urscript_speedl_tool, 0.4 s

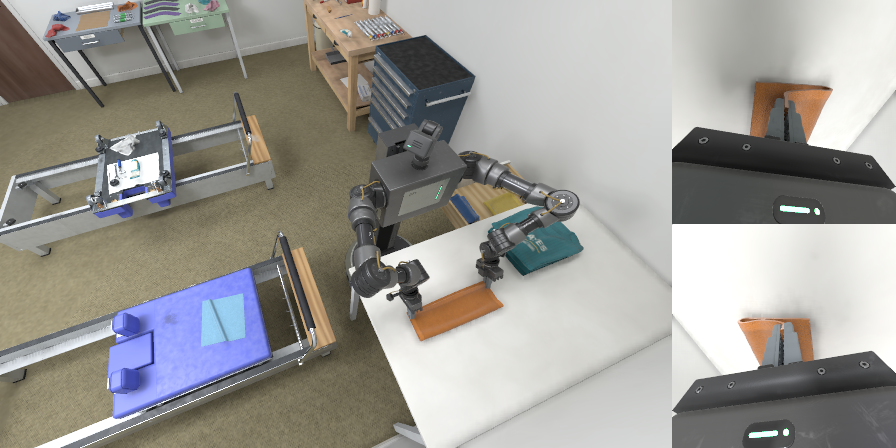R 303 1245 330, 16 89 -43, -31 46 83, 3. L 669 1244 465, 16 89 -43, 31 -46 -83, 3. Base. Camera 2081, -2 84 54, 100 2 0

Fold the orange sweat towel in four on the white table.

speedl(in_tool([-0.004, 0.015, 0.006, 0.05, 0.01, 0.00]), a=5) # right
rq_move(245) # right
speedl(in_tool([0.004, -0.015, 0.008, -0.06, 0.01, 0.01]), a=5) # left
rq_move(247) # left
set_base([0.000, 0.000, 0.000])
